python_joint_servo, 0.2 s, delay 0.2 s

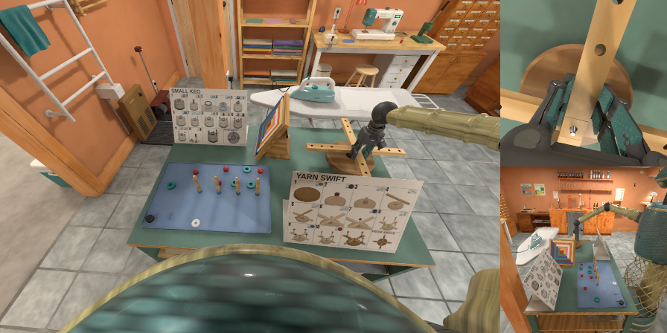R joints 103 58 56 87 99 68 27, 786 -485 903, -1 0 -100, 3 100 0, 36. Torso joints 721. Base. Head 3 50. Camera 127 3 1565, 64 4 -77, 6 -100 0
arm.servo_j([1.792, 1.007, 0.978, 1.522, 1.721, 1.183, 0.479])
arm.gripper.move(0.036)
torso.move(0.721)
base.move(0.000, 0.000, 0.000)
head.move(0.057, 0.875)

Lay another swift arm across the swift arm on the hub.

arm.servo_j([1.789, 1.008, 0.978, 1.524, 1.715, 1.170, 0.475])
arm.gripper.move(0.000)
